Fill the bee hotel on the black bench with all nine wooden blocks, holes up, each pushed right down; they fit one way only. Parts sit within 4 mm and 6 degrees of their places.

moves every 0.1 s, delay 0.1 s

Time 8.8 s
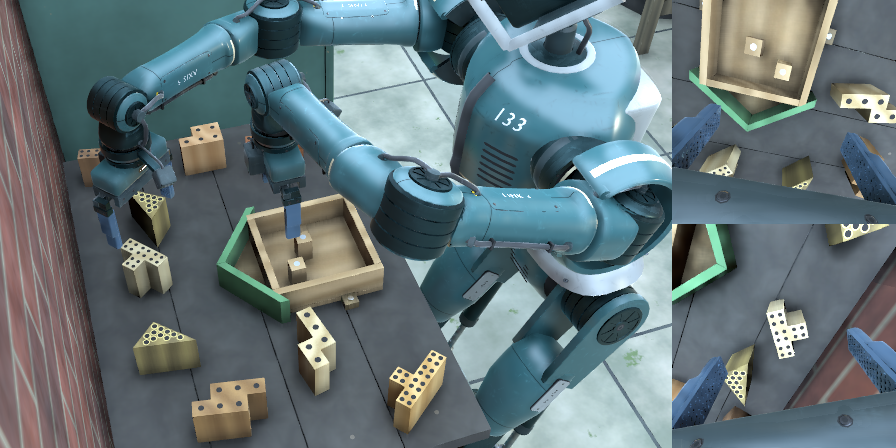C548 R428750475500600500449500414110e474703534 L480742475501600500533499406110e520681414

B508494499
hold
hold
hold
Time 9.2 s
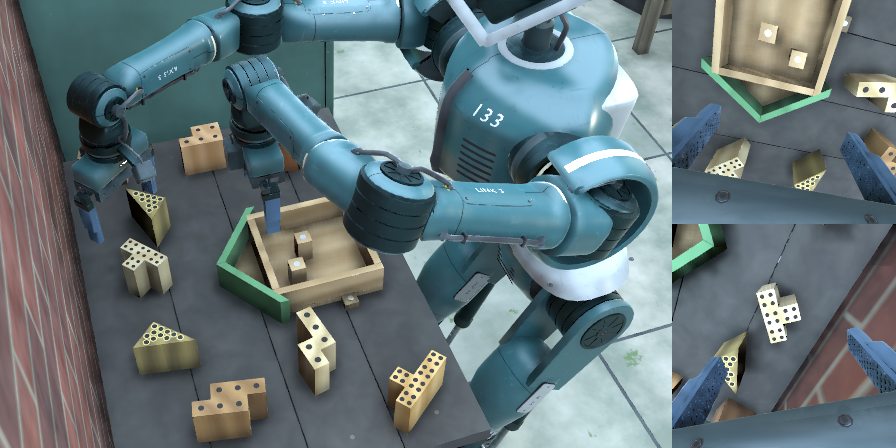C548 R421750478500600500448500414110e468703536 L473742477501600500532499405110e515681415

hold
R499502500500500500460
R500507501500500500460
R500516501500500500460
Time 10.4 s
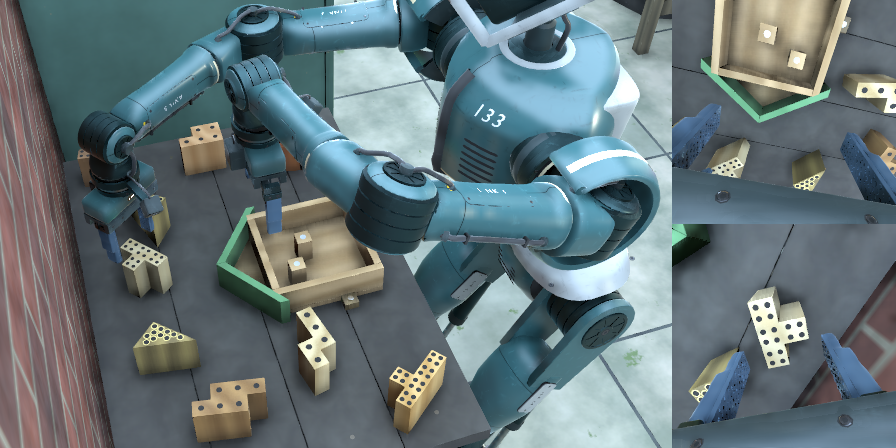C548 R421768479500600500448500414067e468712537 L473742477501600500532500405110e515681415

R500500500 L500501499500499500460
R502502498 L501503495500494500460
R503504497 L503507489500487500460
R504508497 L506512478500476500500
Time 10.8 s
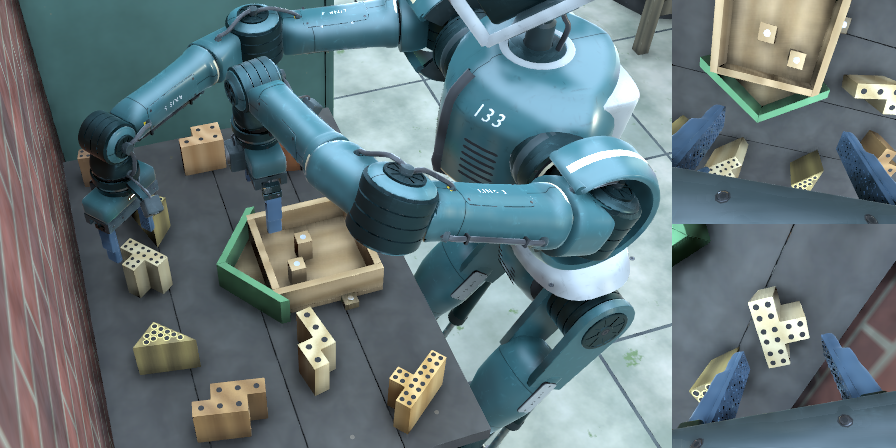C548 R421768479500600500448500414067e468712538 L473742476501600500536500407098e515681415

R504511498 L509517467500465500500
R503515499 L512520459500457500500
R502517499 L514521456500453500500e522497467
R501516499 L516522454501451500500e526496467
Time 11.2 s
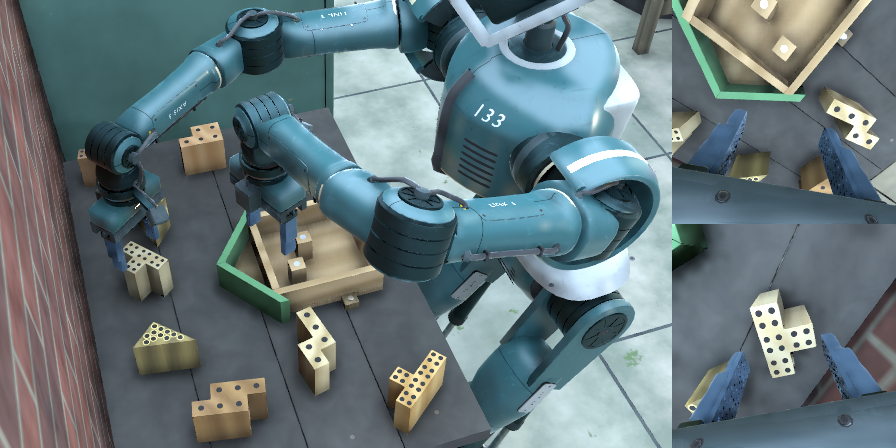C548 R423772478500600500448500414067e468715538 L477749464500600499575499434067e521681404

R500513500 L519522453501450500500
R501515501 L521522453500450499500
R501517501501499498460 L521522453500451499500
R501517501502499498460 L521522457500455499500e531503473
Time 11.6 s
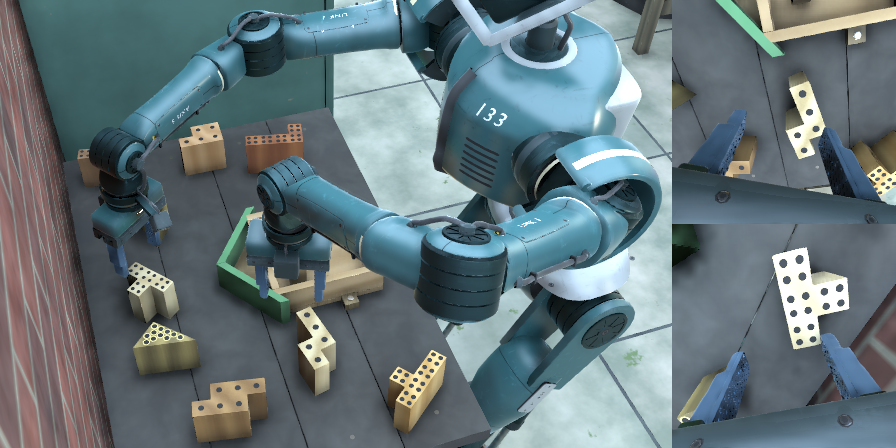C548 R423775478498600498448498415066e468716538 L485758444500600500600500501067e533681390

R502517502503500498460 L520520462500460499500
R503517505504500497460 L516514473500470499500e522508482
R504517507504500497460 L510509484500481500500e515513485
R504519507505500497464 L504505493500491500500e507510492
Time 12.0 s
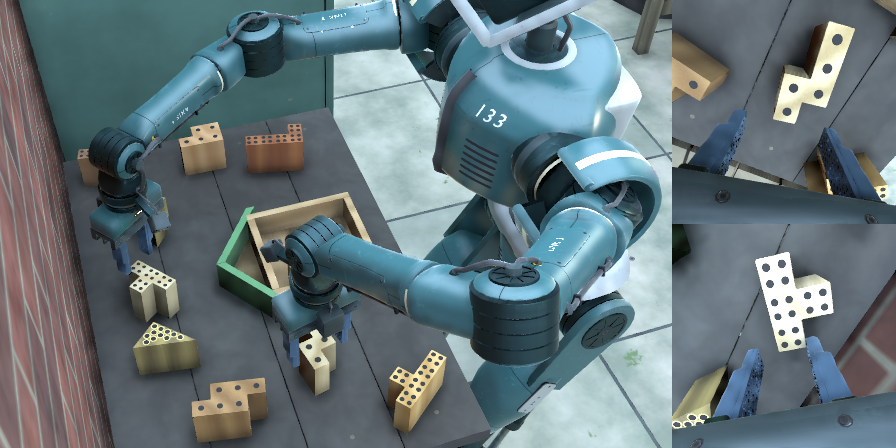C548 R422774476497600496448495414035e468716538 L494767427500600500583500556067e545684379

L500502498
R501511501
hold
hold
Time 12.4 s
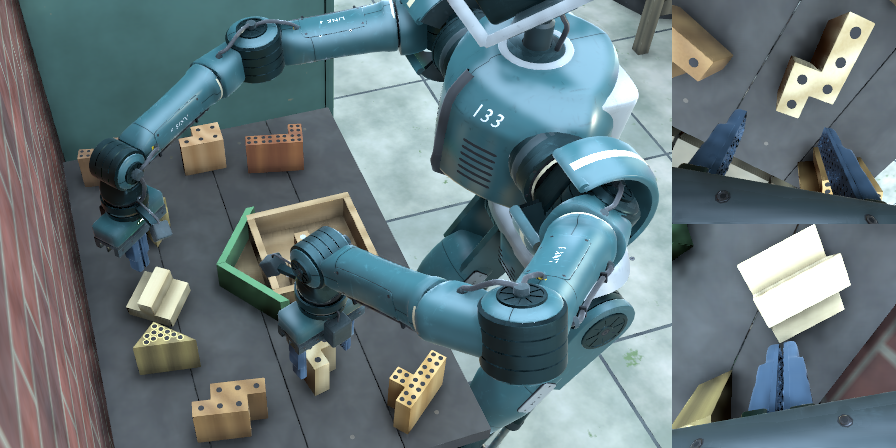C548 R423780478500600500448500414000e468718538 L495768426500600500578500563067e547686377

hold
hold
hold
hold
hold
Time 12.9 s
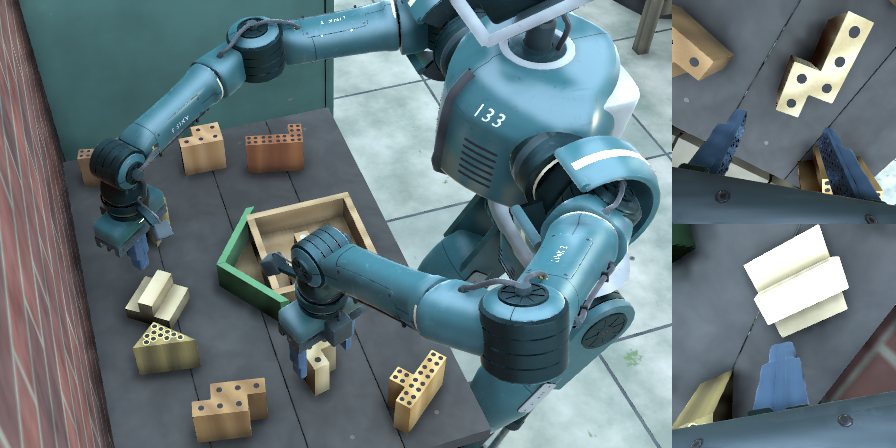C548 R423779478500600500448500414000e468718537 L495768426500600500578500563067e547686377

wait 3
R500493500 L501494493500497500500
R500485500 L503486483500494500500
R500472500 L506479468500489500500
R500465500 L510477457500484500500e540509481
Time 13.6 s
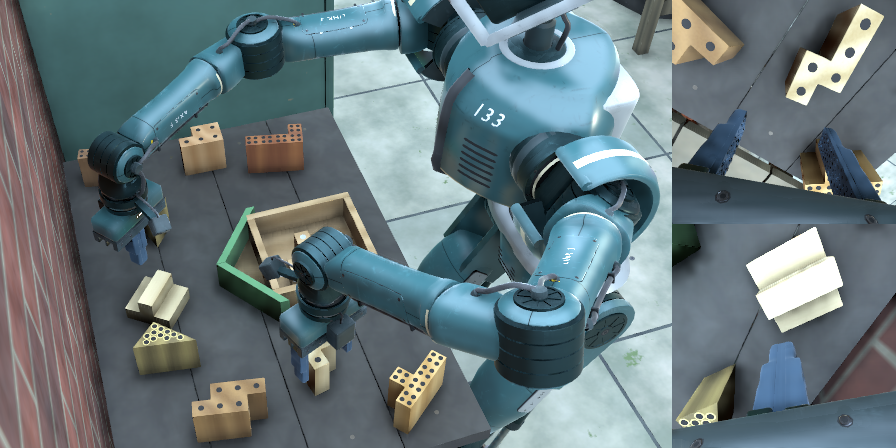C548 R423775478500600500448500414000e468716537 L496764421500600500574500567067e550686376

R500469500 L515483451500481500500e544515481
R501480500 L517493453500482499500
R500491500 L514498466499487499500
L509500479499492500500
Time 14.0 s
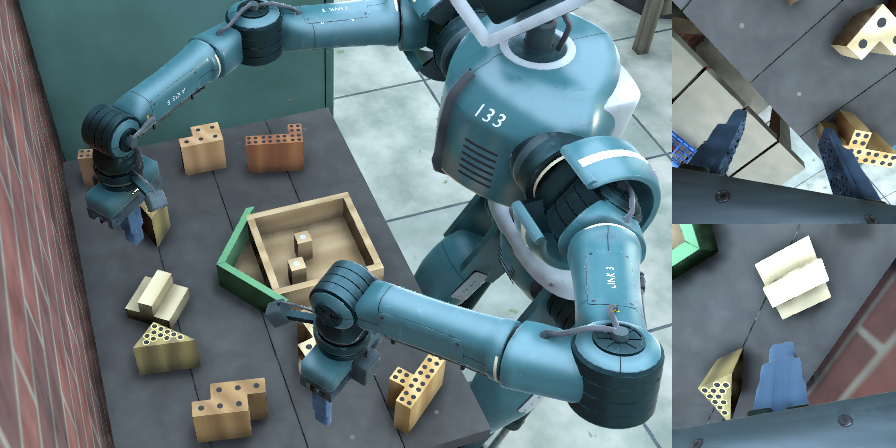C548 R423763478500600500448500414000e468710538 L502758401500600501554499584067e568690368

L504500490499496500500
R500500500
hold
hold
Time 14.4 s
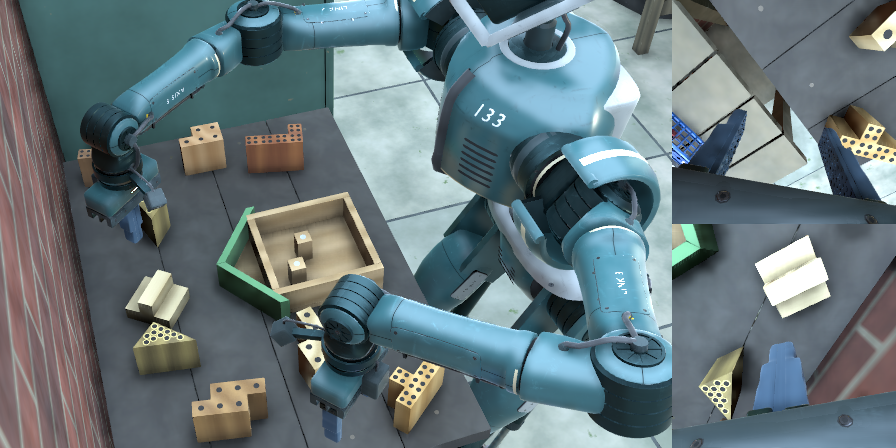C548 R423763478500600500448500414000e468710538 L504758397500600500550500587067e573692367

R501500500498503500539
R502500499496507501500
R503500499494513501500
R504500498492519501500
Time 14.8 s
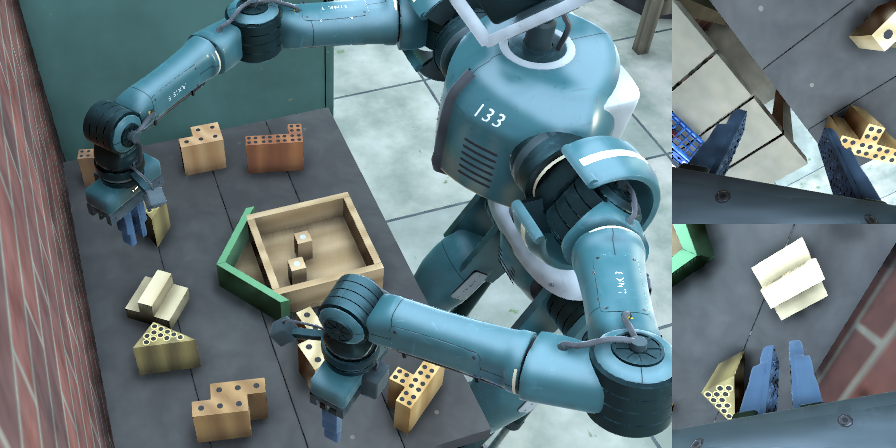C548 R424763477499600496442496418016e468710540 L504758397500600500550500587067e573692367

R505500498489524501500
R507500498487527501500
R507499498485529499500
R507499498485529498500
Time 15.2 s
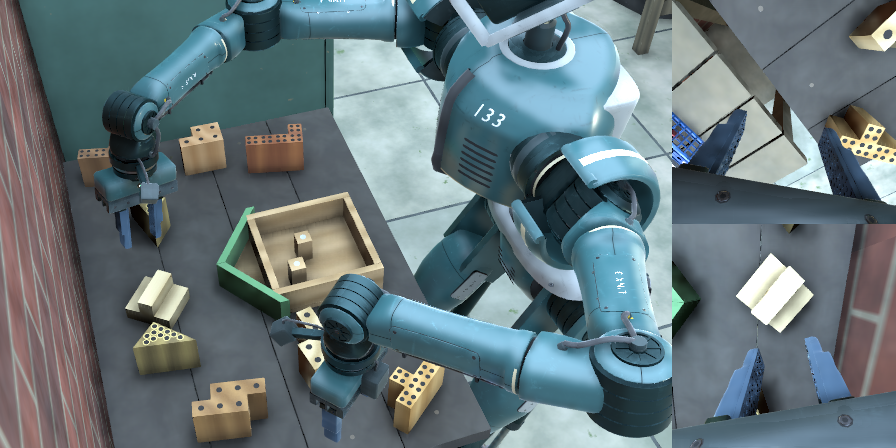C548 R426763477494598481417484446039e467712550 L504758397500600500550500587067e573692367

R507499498484528496500
R507499497484528495500
R507499498484528493500
R507499498483526492500
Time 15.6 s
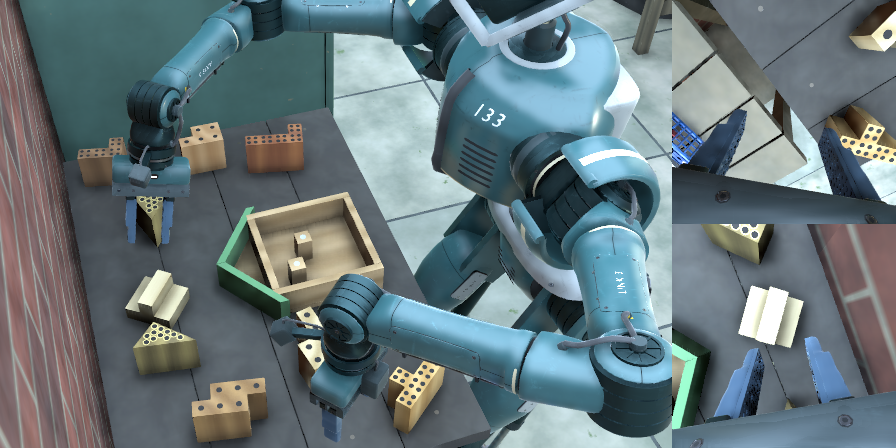C548 R429762476488592463402482489039e468716562 L504758397500600500550500587067e573692367

R506500498484524492500
R505502498486521492500
R504510498489515494500
R503519500493510496500
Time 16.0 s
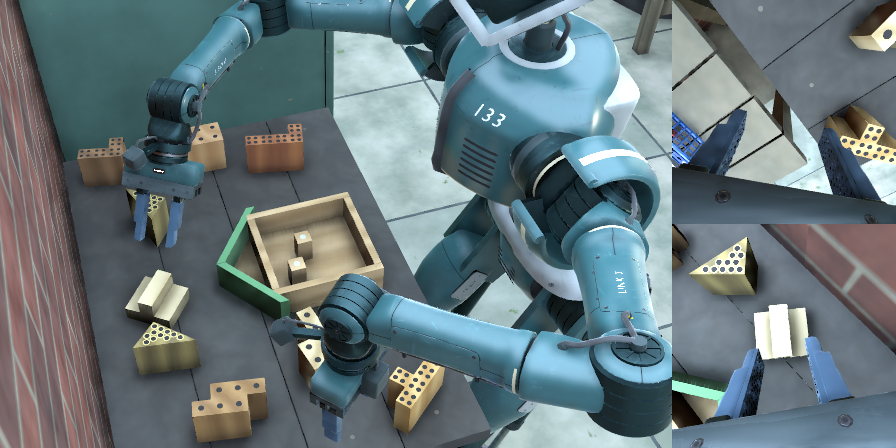C548 R432763475483584448403496525039e470721571 L504758397500600500550500587067e573692367

R502521500497505498500
R501516500499501499500
R500509500
hold
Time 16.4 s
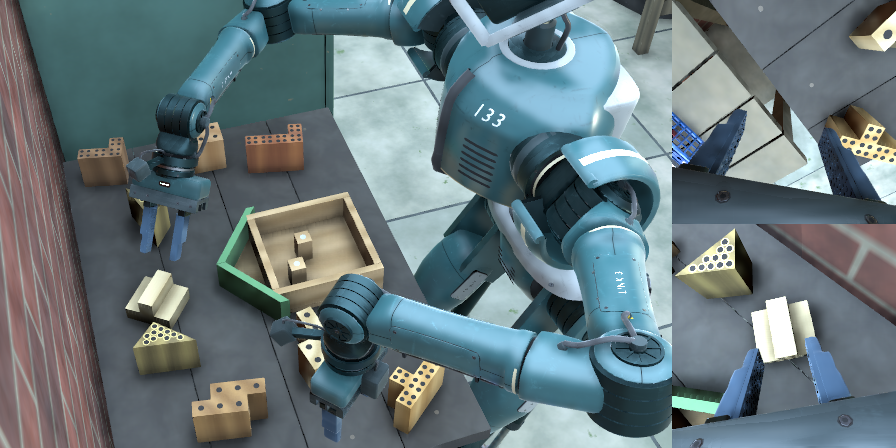C548 R432770475482582446405500531039e472725574 L504758397500600500550500587067e573692367

hold
hold
R500503498499500500500
R499507495
R498514492499501500500
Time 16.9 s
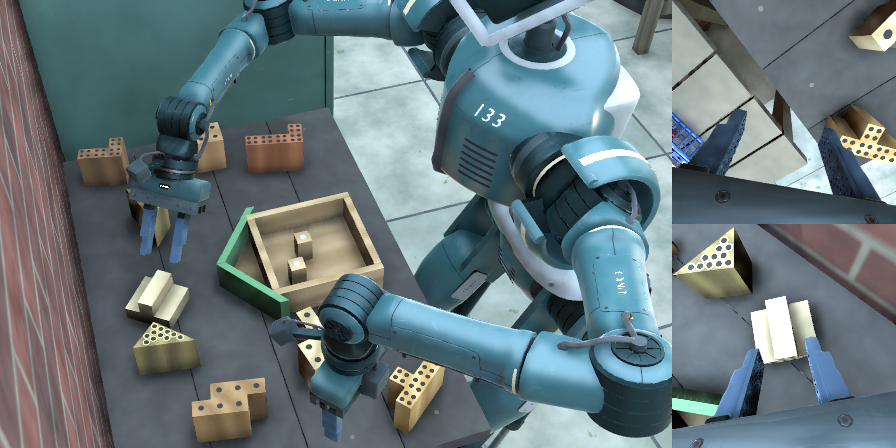C548 R432772474482582445405500531039e472726574 L504758397500600500550500587067e573692367

R497518489498501500500
R496521487497500500500
R496521487497500501500
R497516491
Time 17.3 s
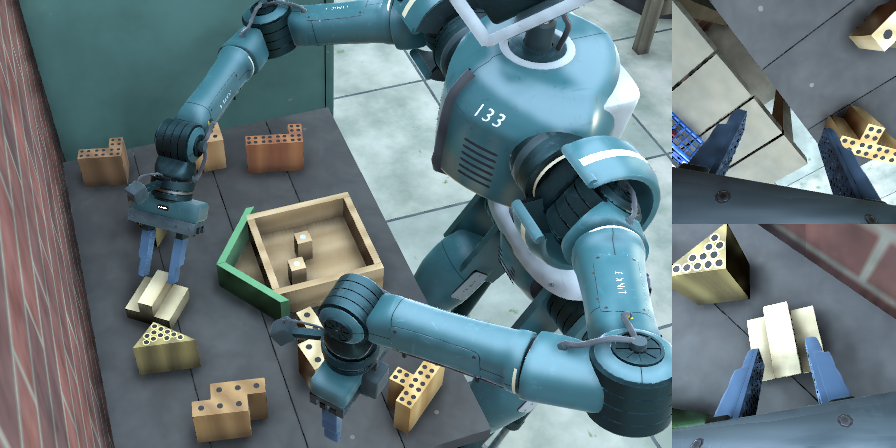C548 R431779469482580443405501531039e472730570 L504758397500600500550500587067e573692367

R499510495499500500500
R499504498
hold
hold
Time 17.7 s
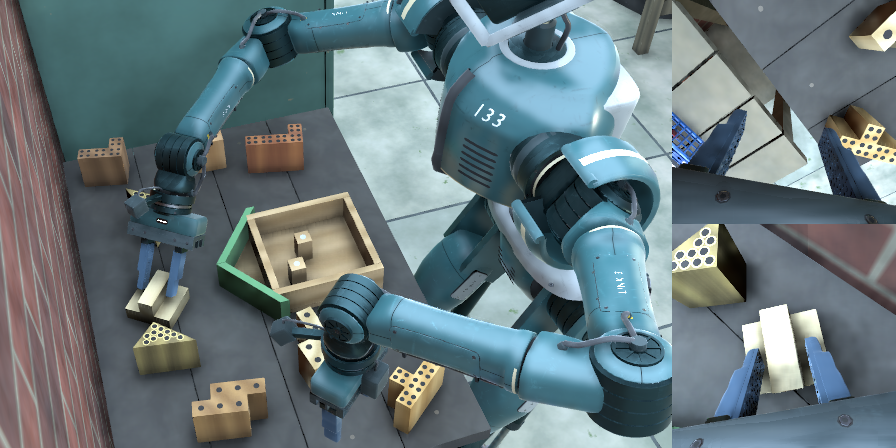C548 R430783467482579441405501531039e472733567 L504758397500600500550500587067e573692367

R500500500500500500461
hold
hold
hold
hold
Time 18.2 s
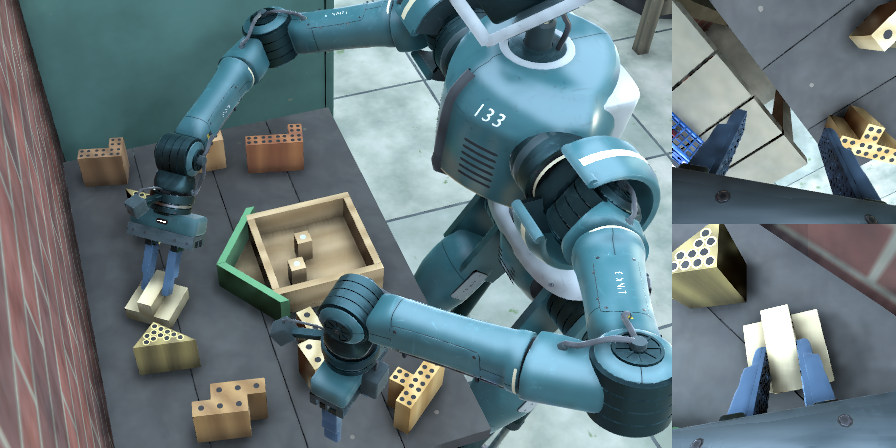C548 R430783467482579441405501531024e472733567 L504758397500600500550500587067e573692367

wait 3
R501493500
R500485500
R500471499e496484502
R500460499
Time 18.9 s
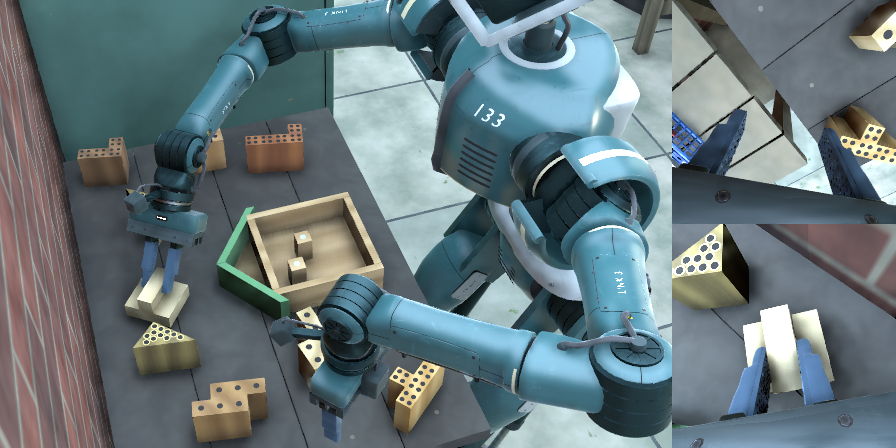C548 R430781467482579442405501531024e472732568 L504758397500600500550500587067e573692367

R500453500
R500452500500500501500
R500460500502498504500
R501471499506495507500
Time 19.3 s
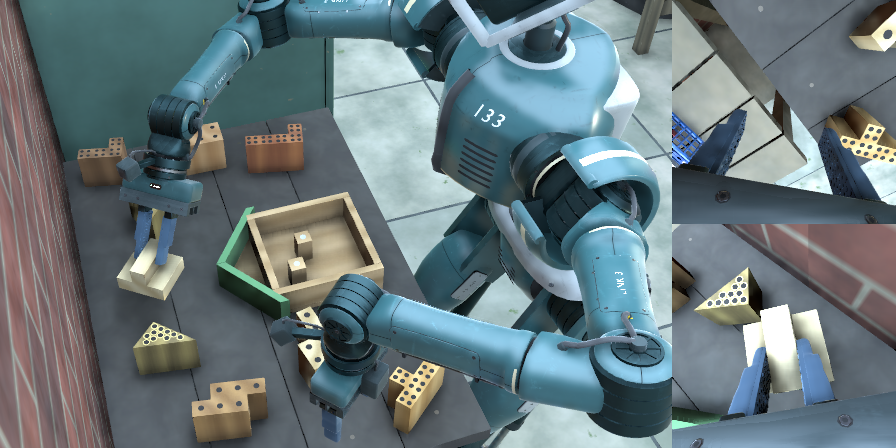C548 R430762467481579442405500531024e470723568 L504758397500600500550500587067e573692367

R501484498510491513500
R502494498514488517500
R503500498518486520500
R503500497520484521500
